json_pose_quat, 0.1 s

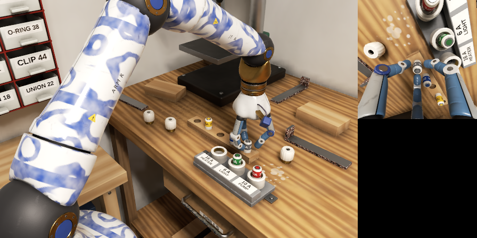R 588 -120 933, 0 0 -100, -16 99 0, 33, tips 0 -24 147, 21 12 147, -21 12 147. Base. Camera -102 -328 1445, 73 44 -53, 50 -87 -4
{"arm": {"position": [0.588, -0.120, 0.933], "rotation": [0.001, 0.079, -0.997, 0.000], "gripper": 0.033, "thumb": [0.000, -0.024, 0.147], "index": [0.021, 0.012, 0.147], "middle": [-0.021, 0.012, 0.147]}, "base": [0.000, 0.000, 0.000]}

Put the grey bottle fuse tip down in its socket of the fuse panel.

{"arm": {"position": [0.587, -0.119, 0.931], "index": [0.022, 0.012, 0.147], "middle": [-0.022, 0.012, 0.147]}}
